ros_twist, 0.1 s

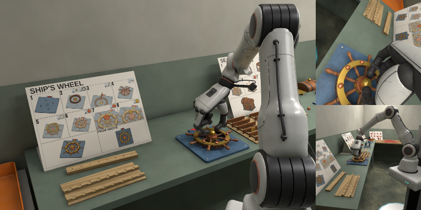R 330 -445 48, -6 -7 -100, 71 70 -9, 14, tips 22 40 155, 27 88 157, 9 63 99, -14 59 88, -31 58 79. Base. Camera 81 583 603, 39 -84 -38, -91 -42 -1

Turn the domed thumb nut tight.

twist: {linear: {x: 0.000, y: 0.000, z: 0.000}, angular: {x: 0.00, y: 0.00, z: 0.00}}
gripper: {position: 0.008}
thumb: {thumb_x: -0.041, thumb_y: 0.033, thumb_z: 0.000}
index: {index_x: 0.043, index_y: -0.028, index_z: 0.000}
middle: {middle_x: 0.000, middle_y: 0.000, middle_z: 0.000}
ring: {ring_x: 0.000, ring_y: 0.000, ring_z: 0.000}
little: {little_x: 0.000, little_y: 0.000, little_z: 0.000}
cmd_vel: {linear: {x: 0.000, y: 0.000}, angular: {z: 0.00}}
